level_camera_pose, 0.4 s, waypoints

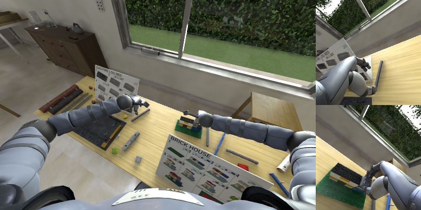R 266 662 380, 0 100 1, 43 -1 90, 25, tips 13 26 124, 22 65 125, 7 66 124, -10 43 56, -22 42 51. L -131 598 438, 0 100 0, -11 0 -99, 54, tips 15 -12 124, 24 -81 126, 6 -81 125, -10 -40 66, -21 -39 60. Base. Head 0 52. Camera 766, 0 78 62, 100 0 0
R567665345500600501543499590025t500500500i500500500m500500500r500500500l500500500 L467649359500600500489500401054t500500500i500500500m500500500r500500500l500500500 B500500500 E500500

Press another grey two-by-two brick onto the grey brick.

R567666345503599511540488591010t507545478i498478492m498479490 L467650359500600500489500401054i500499500r500500499l501499500
